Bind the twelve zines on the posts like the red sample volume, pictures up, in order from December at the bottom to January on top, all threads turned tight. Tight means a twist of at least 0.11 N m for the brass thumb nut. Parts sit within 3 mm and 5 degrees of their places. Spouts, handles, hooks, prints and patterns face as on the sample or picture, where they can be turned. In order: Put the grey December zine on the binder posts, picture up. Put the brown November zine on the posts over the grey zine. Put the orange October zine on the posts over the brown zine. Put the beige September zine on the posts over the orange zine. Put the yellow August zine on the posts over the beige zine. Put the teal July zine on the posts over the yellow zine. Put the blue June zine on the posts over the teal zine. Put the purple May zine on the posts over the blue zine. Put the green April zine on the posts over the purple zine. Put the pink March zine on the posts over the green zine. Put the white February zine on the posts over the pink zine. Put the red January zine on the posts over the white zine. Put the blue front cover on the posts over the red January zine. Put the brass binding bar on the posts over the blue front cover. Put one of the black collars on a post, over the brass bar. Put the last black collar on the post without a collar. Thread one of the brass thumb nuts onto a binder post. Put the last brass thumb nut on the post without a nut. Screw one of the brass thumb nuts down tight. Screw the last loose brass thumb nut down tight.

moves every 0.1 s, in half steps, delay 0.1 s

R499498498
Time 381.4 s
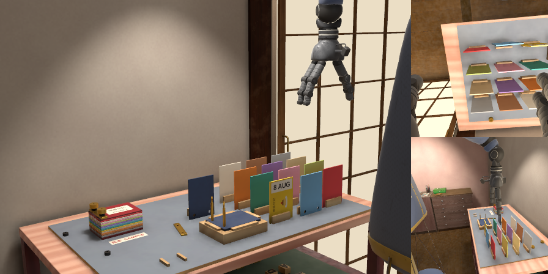C511 R592543643500600500411500455153t500408677i515590678m485590678e694434608

R502496499 B500500501
R510496501500502500500 B499501503
R520496504 B498502506
R527498508500504500500 B497502510
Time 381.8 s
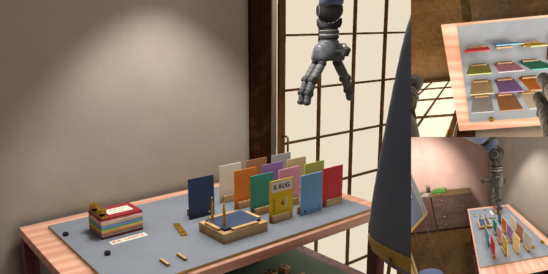C511 R593543643500600499411500455153t500408677i515590678m485590678e695434608

R534496512500506500500 B496503513
R543498517500506500500 B495504516
R551496519502508499500e539508495 B495504518
R557496519502508499500e543506494 B495505520
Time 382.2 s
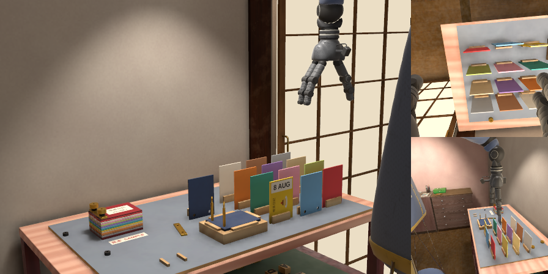C511 R593543643500600500410500456153t500408677i515590678m485590678e695436608

R561496520500508500500e547510495 B494505521
R562498523500508500500e551514496 B493506522
R566498524501510498500e551516496 B493506523
R566496524501510498500e551516496 B493506524
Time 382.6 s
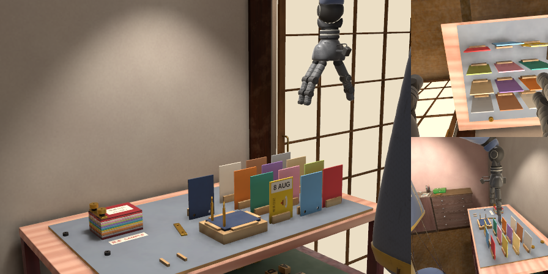C511 R593543643500600500410500455153t500408677i515590678m485590678e695438608

R562498525501510498500e549516496 B493505523
R560498524500508500500e547516495 B494505522
R558496522500508500500 B494505521
R553496518501508498500 B494505519
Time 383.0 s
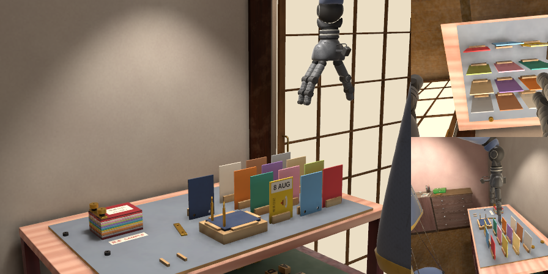C511 R593543643500600499411499455153t500408677i515590678m485590678e695440607

R545496516501506498500 B495504517
R538496513502506499500 B496503514
R530498511 B497502511
R521498506500504500500 B498502508
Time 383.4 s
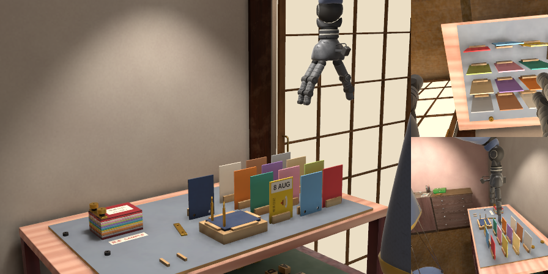C511 R592543643500600500411500455153t500408677i515590678m485590678e695443608

R512498502 B498501505
hold
R501496496
R501496496
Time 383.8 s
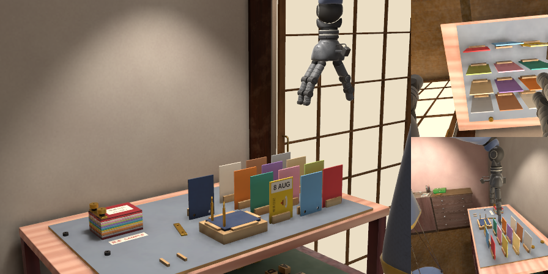C511 R592543643500600500410500455153t500408677i515590678m485590678e695444608

hold
hold
hold
B499501504
B498505514
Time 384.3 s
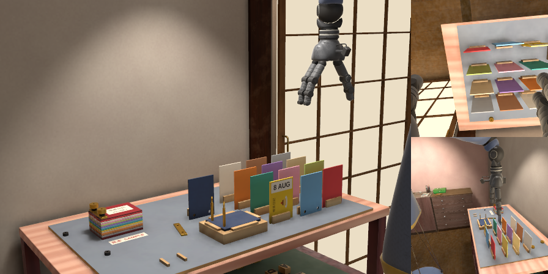C511 R592543642500600500411500455153t500408677i515590678m485590678e694444608

B496509526
B495513538
B493517549
B491520559
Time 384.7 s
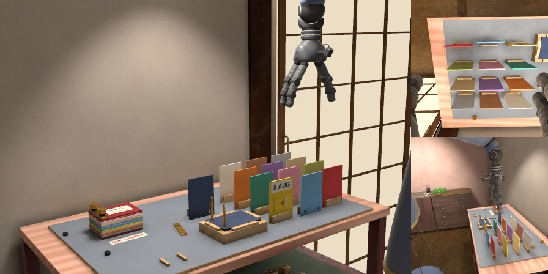C511 R568543633500600500416500446153t500408677i515590678m485590678e674443609

B489523568
B488525574
B487526578
B487527580
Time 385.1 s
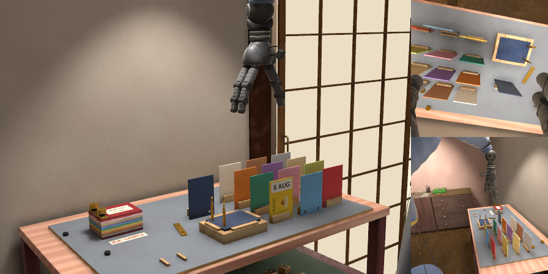C511 R525543606500600500429500430153t500408677i515590678m485590678e634443605

B488527580
B488526577
B488524573
B490523566
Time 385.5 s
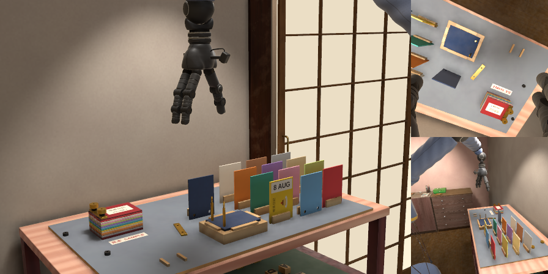C511 R486543568501600500446500416153t500408677i515590678m485590678e592443591

B491520558
B493516547
B495512536
B497508524
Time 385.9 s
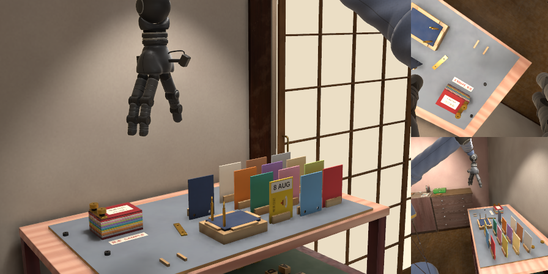C511 R465543538500600500460500408153t500408677i515590678m485590678e568443578

hold
hold
hold
hold
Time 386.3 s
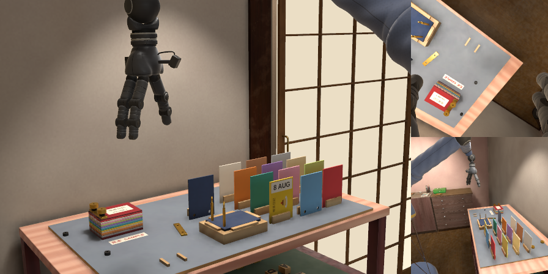C511 R464543537500600500461500408153t500408677i515590678m485590678e565444576

hold
R502496494
R503506497e499514504
R502522499e499530504
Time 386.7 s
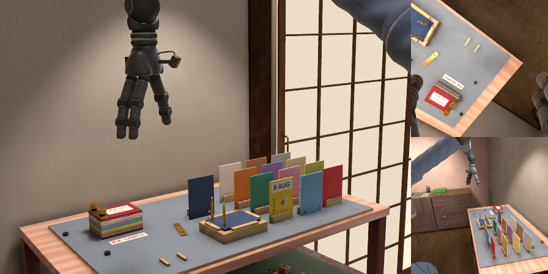C511 R464544536500600500461500408153t500408677i515590678m485590678e565444576

R502540499e497544503
R501548498e497550503
R501546498e497550503
R501536496e499546502
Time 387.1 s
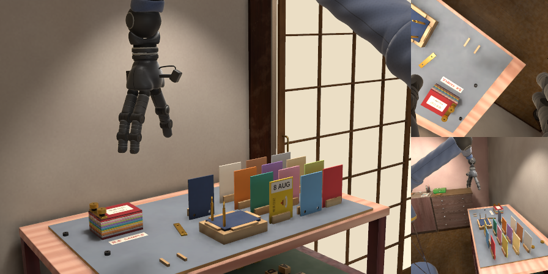C511 R464554537500600500461500408153t500408677i515590678m485590678e564453577

R503520497e502538499
hold
hold
R501496496
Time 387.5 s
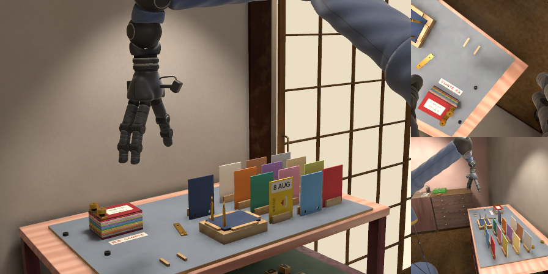C511 R464556537500600500461500408153t500408677i515590678m485590678e565457576

hold
hold
R511502512497504503500t500507500i500493500m500493500
R522508530492510506500t500512500i500488500m500488500
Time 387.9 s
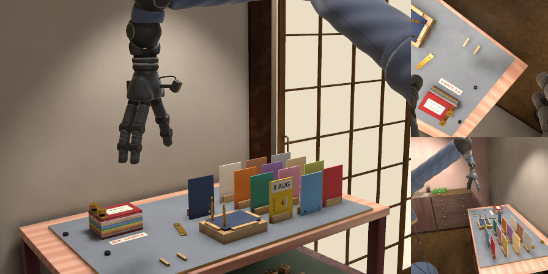C511 R465557537500600499460499408153t500410677i515589678m485589678e566458577

R537518551486514511500t500511500i500489500m500489500e579548557
R545522566483518514500t500509499i500490499m500490499e601566568
R548524571483520516500t500507500i500489500m500489500e612590573
R548526571481522515500t500506500i500489500m500489500e613608569
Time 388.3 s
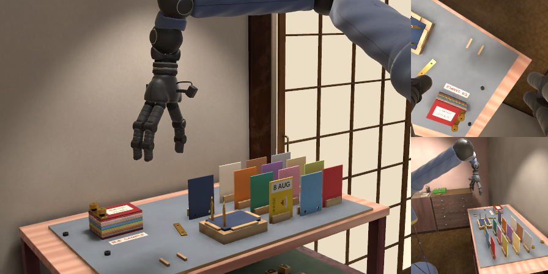C511 R473562550490599489450485415128t500423677i515573678m485573678e586472591

R548528571481522515500t500506500i500488500m500488500e611616560
R548526569483520516500t500507500i500489500m500489500e606622550
R546524568483520514500t500507500i500489500m500489500e603624541
R545524566483520514500t500508500i500488500m500488500e595630530
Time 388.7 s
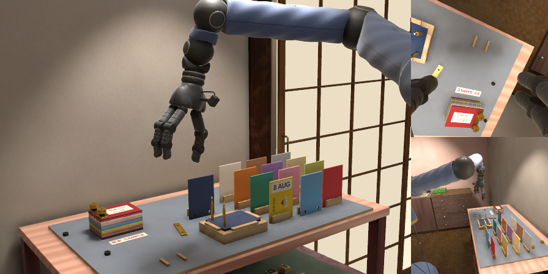C511 R482568565476595478440468427106t500431677i515560678m485560678e609496601

R545526566486520512500t500508500i500488500m500488500e587634522
R544524561486520512500t500509500i500488500m500488500
R538518553489518509500t500509500i500488500m500488500
R532514547492516506500t500510500i500488500m500488500
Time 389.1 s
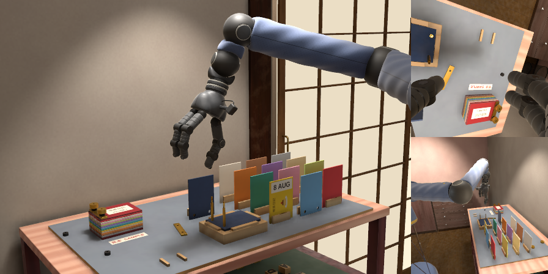C511 R491573578464589472434455440082t500441677i515546678m485546678e626523604

R529510544494516505500t500509500i500488500m500488500
R530510540497516503500t500510500i500488500m500488500e543548496
R528508538498516501500t500511500i500487500m500487500e539526495
R528506538498516499500t500512500i500487500m500487500e542516492
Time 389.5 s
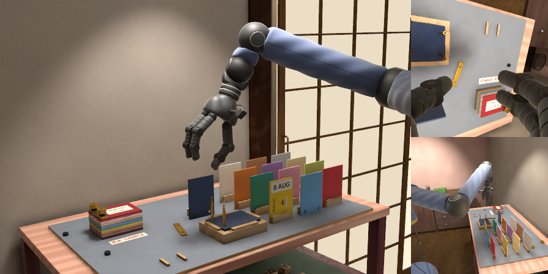C511 R495576586460587472430451448056t500453677i515531678m485531678e632533603

R533506543498518499500t500512500i500494500m500494500e540520493
R534506546498518499500t500513500i500494500m500494500e542518492
R528506538500516500500t500513500e536516492
R524504532502516499500i500499500m500499500e526504495
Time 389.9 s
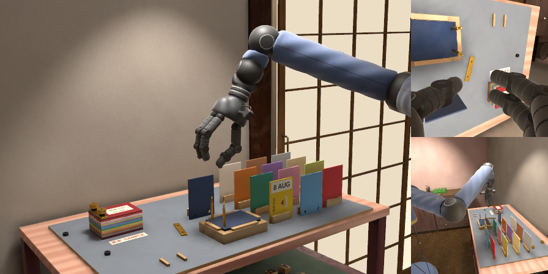C511 R502578595457587476424450457032t500469677i515523678m485523678e640536602

R523502534503518497500t500507498i500494498m500494498e526494495
R525502535504518495500t500505500i500499500m500499500e520490497
R525502535502518494500t500506498i500496499m500496499e522488496
R522500532504516495500t500502501i500502501m500502501e518486497
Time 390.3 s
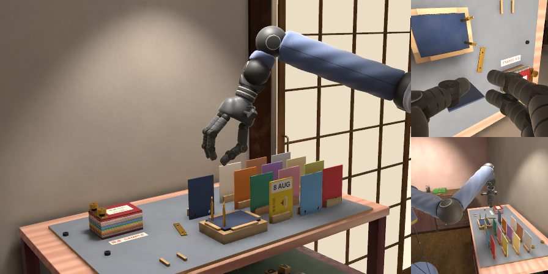C511 R506579602457588483418453467021t500477676i515520678m485520678e645535601

R521500529504516493500e513480498
R518498524504514493500t500499501e511476499
R518498522504514493500i500501500m500501500e509480498
R520498525506514493500e511480499
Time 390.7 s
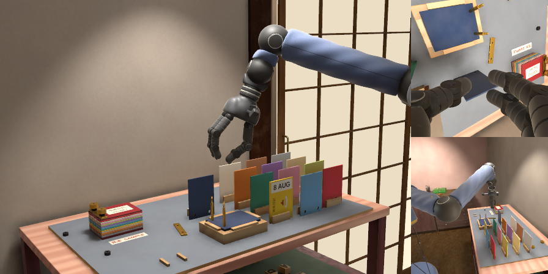C511 R511579610460591491412459476022t500477677i515521678m485521678e647530601

R519498527506514493500e511476497
R520500525504514493500e509474497
R518498524504514493500e507476498
R518498524504514493500e507474498
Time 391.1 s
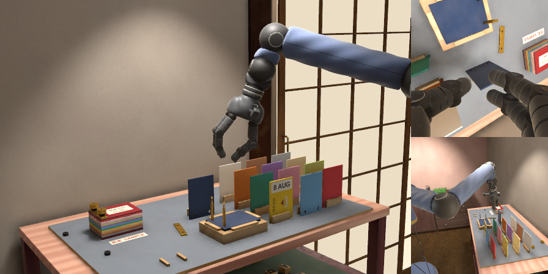C511 R514580615463593496409463483022t500477677i515521678m485521678e648525600

R518498524504514493500e507472498
R519498527504516493500e507472498
R519498527504516493500e507474498
R521498527506514493500e505474497
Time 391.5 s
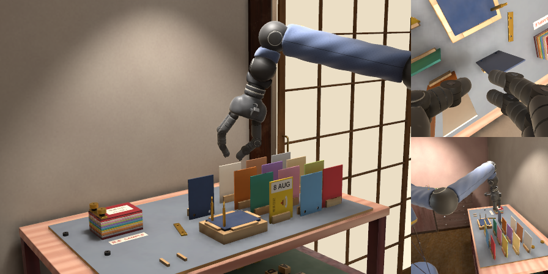C511 R518580621468595503406468492022t500477677i515521678m485521678e649519600

R521498527506514493500e505474497
R521498527504516493500e499470498
R521500529504516493500e494472498
R521500529505518491500e494468498
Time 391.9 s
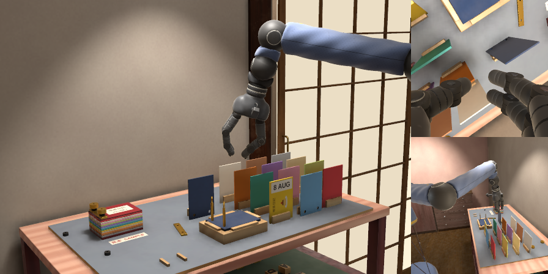C511 R523581629474596510404474503022t500477677i515521678m485521678e649514599

R521498529506518493500e492468498
R522500532507518492500e492468498
R525498535507518492500e490464497
R525498535505518491500e490466497
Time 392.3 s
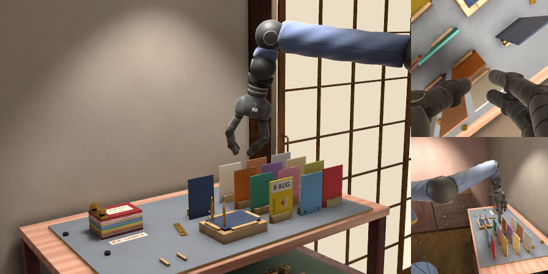C511 R527581635481597515403479513022t500477677i515521678m485522678e648507599

R525498535507520492500e490468497
R525500537507520492500e486470498
R525498537507520492500e480464498
R526498539507520490500e478464498
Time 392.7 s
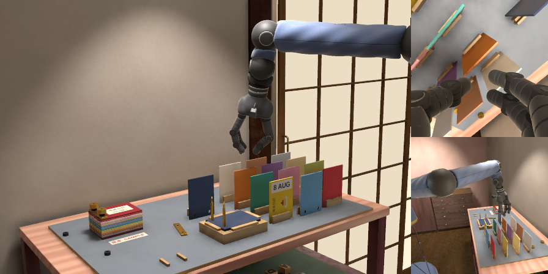C511 R533582644491597522405485528022t500477677i515521678m485521678e645499598

R528500540507522490500e473466498
R527502542507522490500e471468498
R529500542507522490500e470466497
R531498543507522490500e465468498
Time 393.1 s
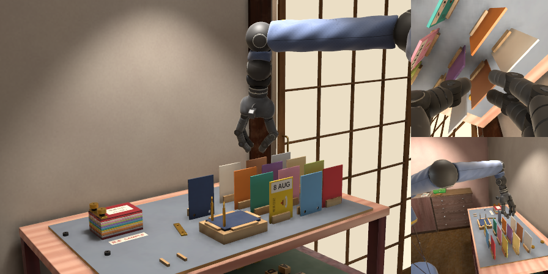C511 R538582653501596526409490540022t500477677i515521678m485522678e640491597

R531498545507524490500e461470499
R530500546507524490500e454472499
R530502546507524490500e450476500
R532500547508524488500e448478499
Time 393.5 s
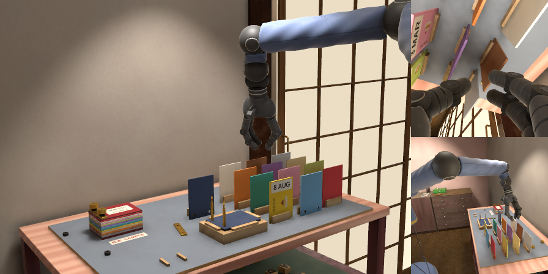C511 R544583663513595529417495555022t500477677i515521678m485522678e631483596

R534500548508526488500e442480499
R532502547508526488500e437486500
R530504546510524488500e433490501
R529510544509524490500e434500503
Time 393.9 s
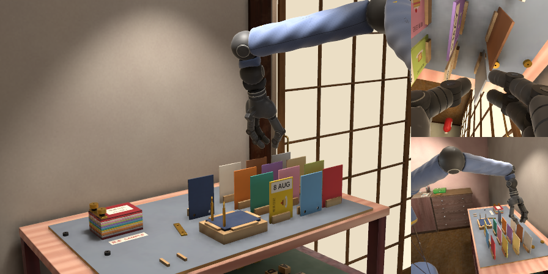C511 R551584674527591530428499570022t500477677i515521678m485522678e619478596

R528518540507522490500e434510505
R527522537507522490500e432516505
R521526529507518492500e431508500
R515526519506514493500e434500497
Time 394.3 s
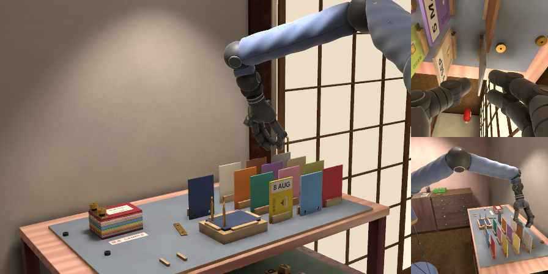C511 R556590682539588529440500580022t500477677i515521678m485522678e607479596

R508512507503508497500e455500497
R506500500
hold
Rt500501500
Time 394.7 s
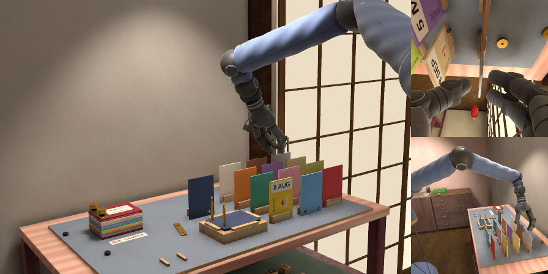C511 R557592683541587528443500582022t500477677i515521678m485522678e603478595

R501498498t500504499i500497499m500497499
Rt500502500i500498500m500498500
Rt500503499i500498499m500498499
Rt500499500i500500501m500499500
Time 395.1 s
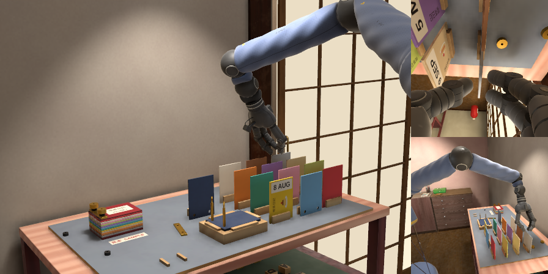C511 R557592683541587529443500582017t500480676i515519678m485519677e602478595

hold
Rm500500501
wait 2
R502494494i500499499
R502492492
R502492494
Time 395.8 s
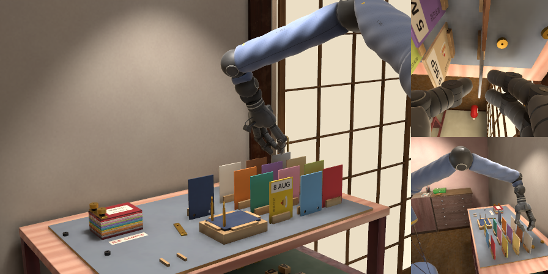C511 R557592683541587529443500582018t500479676i515519678m485519678e603478595

hold
hold
hold
R501506498e479506500
R498516499e469506499
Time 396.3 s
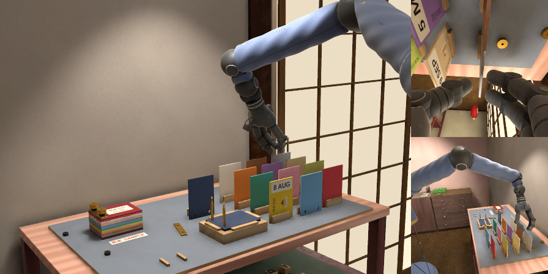C511 R557591683541587528443500582018t500479676i515519678m485519678e602477595

R498528499e461504499
R499534498t500504500i500497500m500495499e459504498
R501532498i500496500m500494499e463506497
R501524496t500505500m500494500e473510500
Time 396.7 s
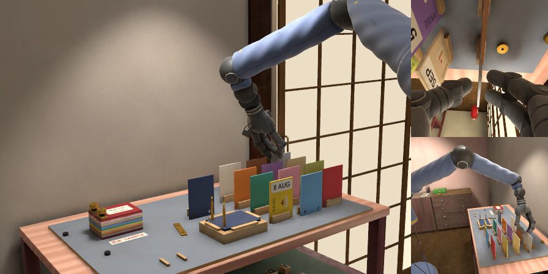C511 R556598683542586528443500582015t500480676i515518678m485517678e595476594

R503508497t500504500i500496500m500495500e483508501
R503500497t500504500i500496500m500496500e489510503
Rt500504500i500496500m500495500e491514503
Rt500504500i500496500m500495500
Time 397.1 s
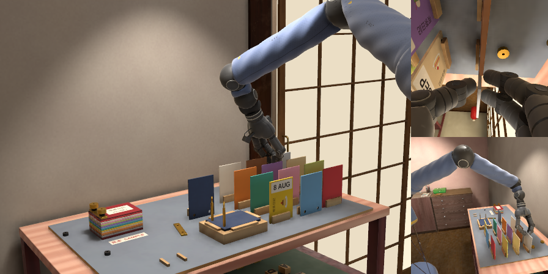C511 R556601683541587529443500582005t500485676i515513678m485511678e595476594

Rt500502500i500496500m500499500
R501492496t500499500i500496500m500501500
R501480496t500504498i500498499m500496498e479490494
R501460496t500513494i500492496m500488495e470468483
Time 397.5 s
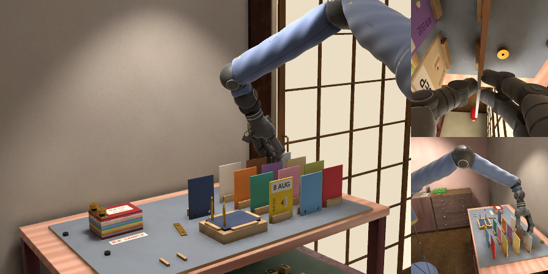C511 R556601683541587528443500582003t500486677i515510678m485511679e594474593

R501434496t500522490i500487494m500483493e472454475
R501414496501498502500t500523488i500484492m500482492e490454476
R501398496501496504500t500522489e511454478
R503392497501496504500e519454479
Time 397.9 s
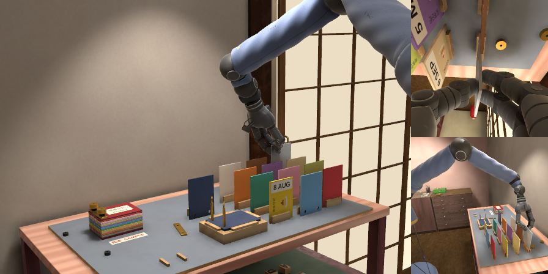C511 R556587683540587530442499582000t500489676i515510677m485509678e594462587

R503388497500496506500e507442469
R500390494500494506500e496432457
R497400482503492509500e513432456
R496414472504488514500e548444466
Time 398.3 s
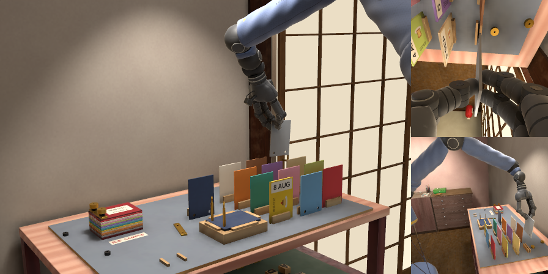C511 R556565683534589532439495579000t500489676i515509677m485509678e599446578

R497438462503486518500e573454472
R491470452504482522500e580458470
R488494442503480524500e579460465
R487506438503480526500e584472471
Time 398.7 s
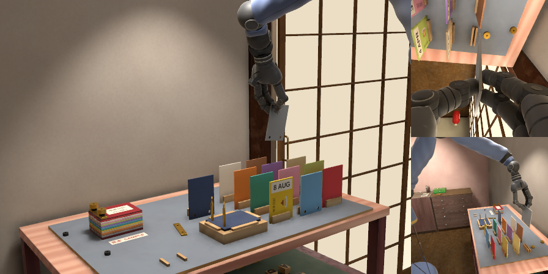C511 R553555673515591538431482570000t500489676i515509677m485509678e616434569

R485510437505480526500e598492485
R487514438505480526500e609512497
R487516438503478526500e611522500
R488516436502478528500e611530500
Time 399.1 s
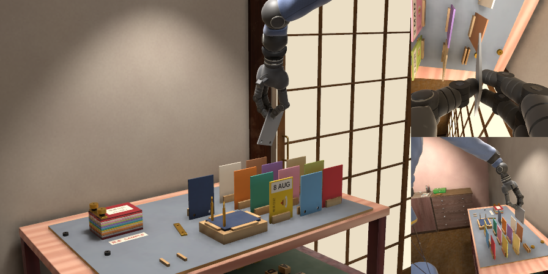C511 R550558662496591542426469560000t500489676i515509677m485509678e638433565

R485516433504478528500e611536500
R486516429506476529500e609542497
R486518429505476531500e606548496
R486516429504476530500e601552497
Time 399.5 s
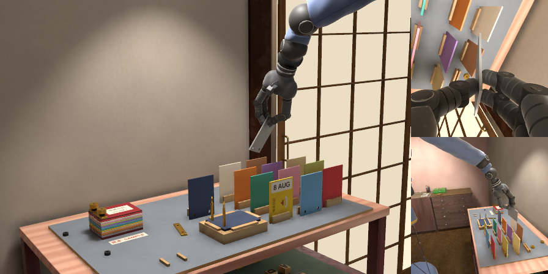C511 R546562648471586543425452546000t500489676i515509677m485509678e660440563

R484518428504476530500e596558499
R483518430505474531500e590562500
R485520431505474531500e584566500
R485518431505476531500e577568500
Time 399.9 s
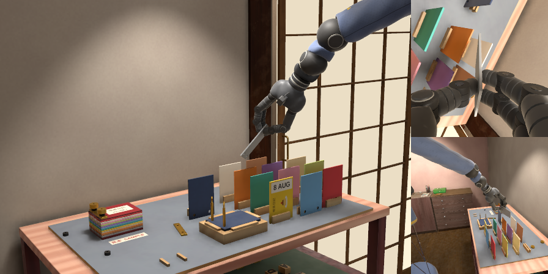C511 R542567634446575538431434531000t500489676i515509677m485509678e679450562

R485520431505476531500e570572504
R485520431505474531500
R483520432505474531500
R483522432505474531500
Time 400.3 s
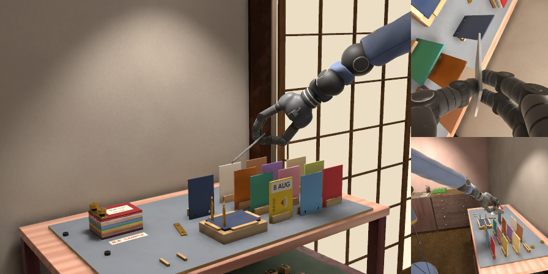C511 R538571619425559530443420516000t500489676i515509677m485509678e692465562

R483522432504476528500
R483522432506476529500e515564521
R481522430505474531500e500558529
R481528432505474531500
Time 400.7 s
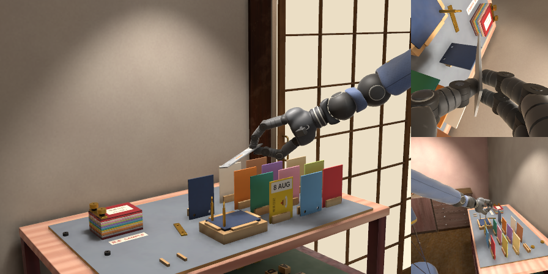C511 R533575605410541517459409504000t500489676i515509677m485509678e696478565

R483534439505476531500
R483550445505476531500
R485566452506476529500
R487572461505478525500
